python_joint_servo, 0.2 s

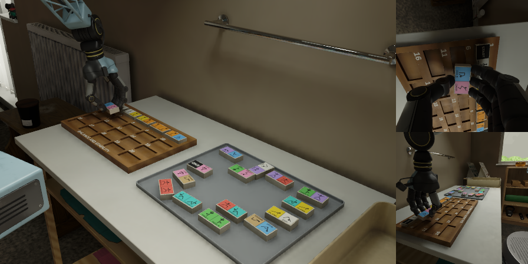R joints -39 58 -17 76 6 45 50, 800 359 832, 12 -13 -98, 91 -39 16, 31, tips 0 -27 175, 30 27 178, 0 27 178, -30 26 178. Torso joints 504. Camera -145 -607 1365, 76 47 -44, 53 -85 1
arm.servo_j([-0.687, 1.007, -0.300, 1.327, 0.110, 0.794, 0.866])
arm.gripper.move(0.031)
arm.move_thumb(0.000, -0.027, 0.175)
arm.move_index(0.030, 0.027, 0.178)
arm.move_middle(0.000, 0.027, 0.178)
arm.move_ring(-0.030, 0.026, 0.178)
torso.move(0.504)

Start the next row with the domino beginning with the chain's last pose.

arm.servo_j([-0.683, 1.028, -0.267, 1.279, 0.083, 0.788, 0.786])
arm.gripper.move(0.016)
arm.move_thumb(0.000, -0.013, 0.170)
arm.move_index(0.030, 0.019, 0.176)
arm.move_middle(0.000, 0.020, 0.176)
arm.move_ring(-0.030, 0.017, 0.176)
